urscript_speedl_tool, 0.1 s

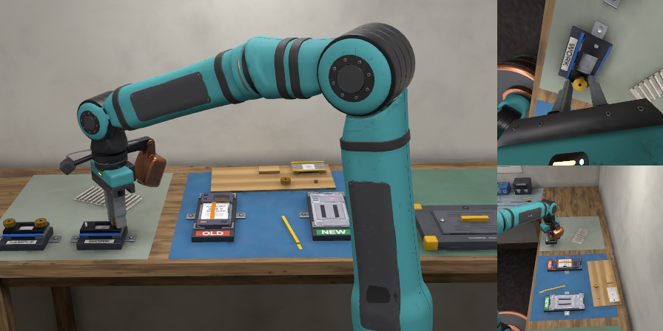R -287 646 1232, 0 100 0, -56 0 83, 31. Camera 696, -1 40 92, 100 2 0

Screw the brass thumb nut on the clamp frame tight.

speedl(in_tool([0.000, 0.000, 0.000, 0.01, 0.00, -2.06]), a=5)
rq_move(184)
